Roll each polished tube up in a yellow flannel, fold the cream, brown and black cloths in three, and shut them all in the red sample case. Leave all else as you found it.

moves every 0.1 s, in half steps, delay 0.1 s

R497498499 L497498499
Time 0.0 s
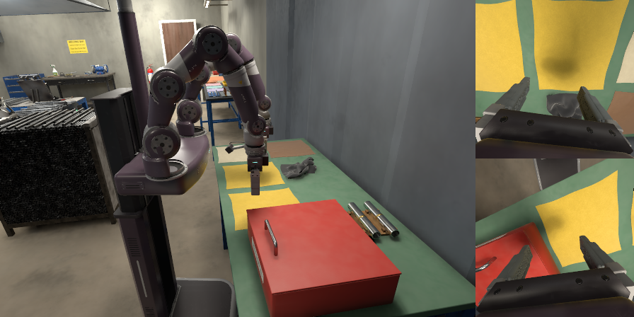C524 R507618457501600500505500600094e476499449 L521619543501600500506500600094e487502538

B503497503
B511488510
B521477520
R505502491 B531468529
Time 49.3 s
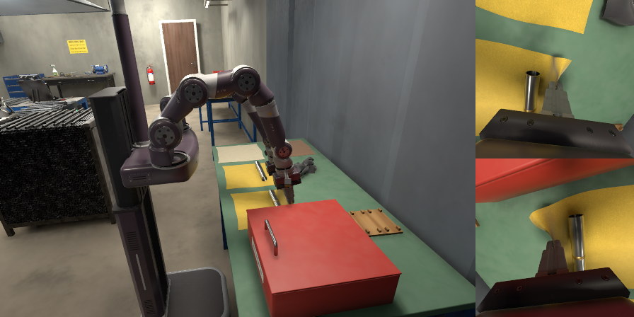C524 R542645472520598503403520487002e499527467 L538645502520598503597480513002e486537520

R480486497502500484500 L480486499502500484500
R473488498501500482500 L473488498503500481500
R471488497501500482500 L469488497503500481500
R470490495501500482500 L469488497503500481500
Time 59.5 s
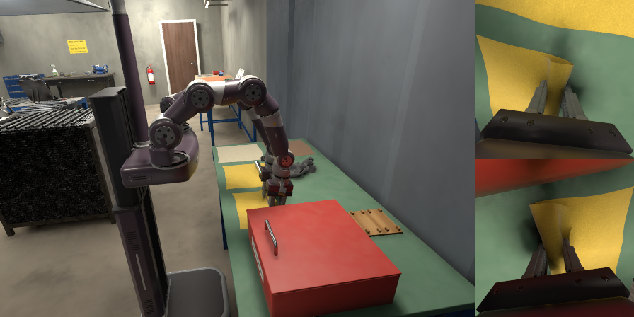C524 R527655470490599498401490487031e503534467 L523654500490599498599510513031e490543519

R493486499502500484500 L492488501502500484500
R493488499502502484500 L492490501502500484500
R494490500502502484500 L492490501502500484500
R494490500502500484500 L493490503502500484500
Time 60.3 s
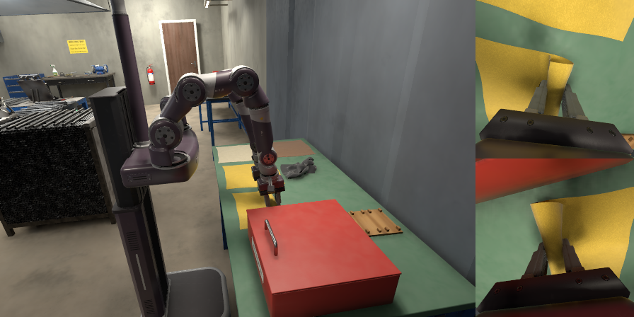C524 R525651470514599502402514487031e498527467 L522650500514599501598486513031e483533515

R493492499502500484500 L490492502504500483500
R490492497502502484500 L489494500502500484500
R490490497501502482500 L489492500502500484500
R491492499501500482500 L490492502502500484500
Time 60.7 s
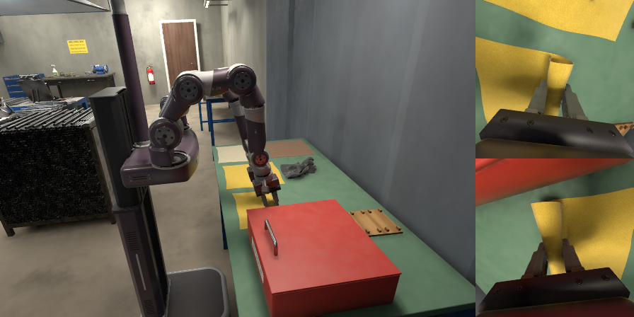C524 R524649470525597504404525487031e496526466 L520649500525597503596475513031e478532514

R493492499502500484500 L490492502502500484500
R491492499500502485500 L490494502502500484500
R491492499500502485500 L490492502504500483500
R491492499502502484500 L491492504504500483500
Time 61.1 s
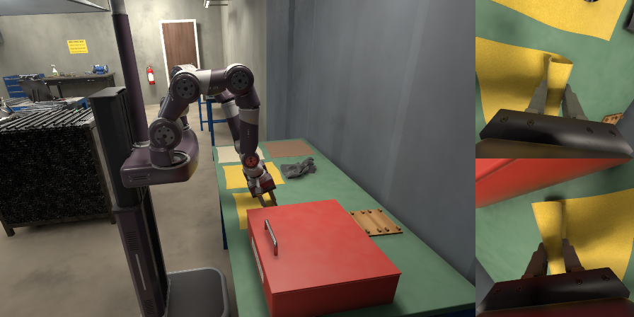C524 R522648469536593505408536487031e494526466 L518648499536593504592464513031e470533515

R491492499502500484500 L490492502504500483500
R490494497502500484500 L490494502502500484500
R490496497502502484500 L490496502502500484500
R491496499502502484500 L491498504504502483500
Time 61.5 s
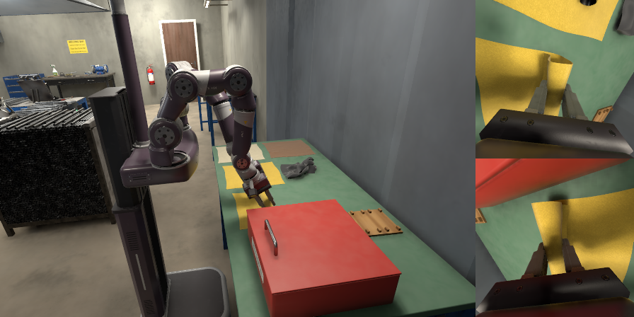C524 R521647469546588507412547488031e493527466 L517647499546589506588454512031e463536517

R491496499502500484500 L490498502504500483500
R490496497502500484500 L488498503502500484500
R490498497502502484500 L488498503502500484500
R491498499502502484500 L489498504502500484500
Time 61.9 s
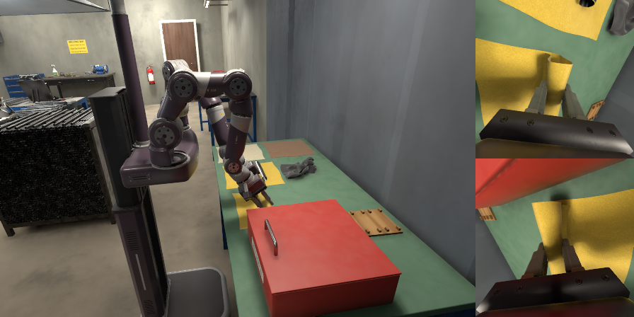C524 R519647469556583508418556489031e493530466 L515646499556583507582444511031e456539518

R491498499500502485500 L491498504503500486500
R495496498 L493498503503500490500
hold
R497498499
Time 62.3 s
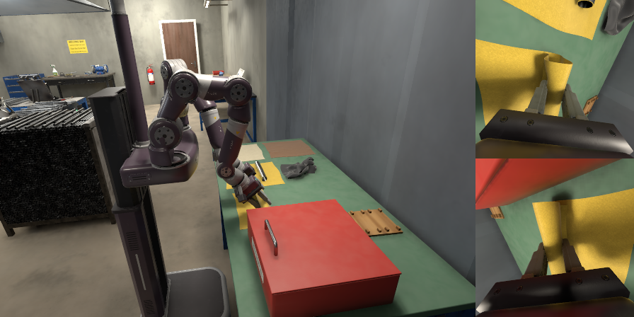C524 R518647469564577509424564490031e493535466 L514646499563577508576436511031e452542518

hold
hold
R496500500499500498500 L495502504502500499500
R493504499 L491506504501500497500
R491506499 L489508504e499506492
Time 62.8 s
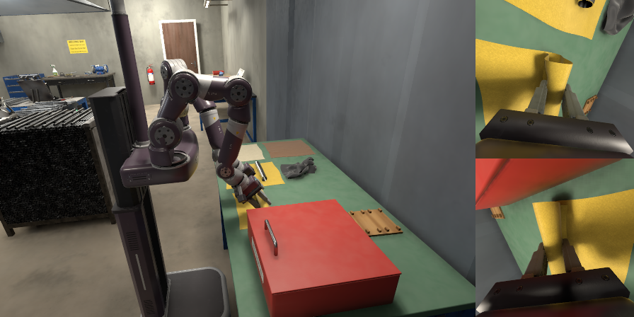C524 R517647469564576509424565490031e493535466 L513646499564577508576436511031e452542518

R491506499501500497500 L489506504e502504488
R490506497 L490506502502500499500e502504488
R490506497 L490508502e500506489
R488506498 L488506503502500499500e500504489
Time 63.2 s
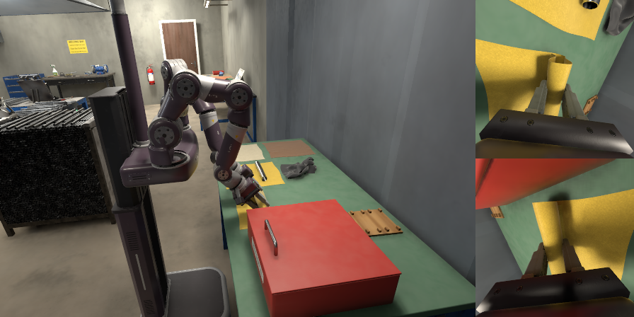C524 R516649469565575509425566490031e493538466 L512648498565576508575435511031e452543516

R487506499499502503500 L486506503e502502488
R484506498 L484508504501500502500e502502488
R486506497e499504503 L486508503e504500490
R491504499 L491504504
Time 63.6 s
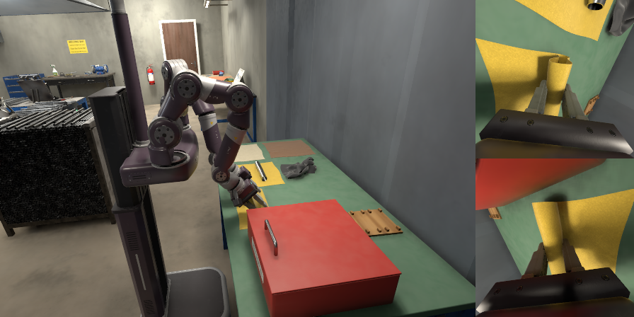C524 R513650468565576509425565490031e494540466 L510650498565576508575435511031e452543515

hold
hold
hold
R504498500499500503500 L502500506501500502500
